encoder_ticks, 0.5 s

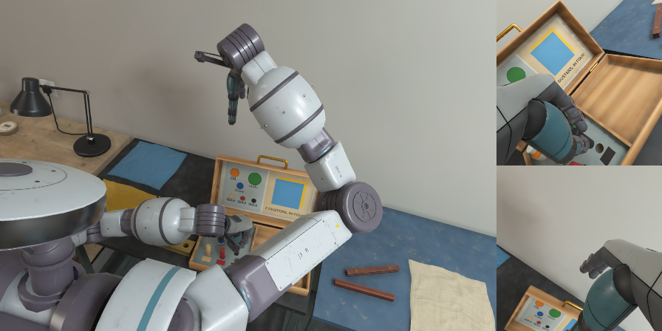R joints 106 41 -50 108 67 -109 54, 675 -164 556, 0 0 -100, 100 0 0, 119, tips 21 -14 152, 30 130 154, 6 130 155. L joints 64 8 -72 116 19 -98 58, 507 -234 119, 0 0 -100, -91 41 0, 6, tips 22 -44 153, 30 -71 154, 6 -71 154. Torso joints 525. Base. Camera -163 -361 1096, 73 13 -67, 25 -97 8
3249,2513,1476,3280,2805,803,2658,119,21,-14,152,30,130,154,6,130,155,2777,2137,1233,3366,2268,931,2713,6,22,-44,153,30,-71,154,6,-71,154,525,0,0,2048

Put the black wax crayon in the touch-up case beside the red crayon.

3248,2513,1476,3280,2805,803,2658,119,21,-14,152,30,130,154,6,130,155,2760,2146,1220,3355,2248,965,2715,0,22,-50,152,30,-68,153,6,-68,153,525,0,0,2048
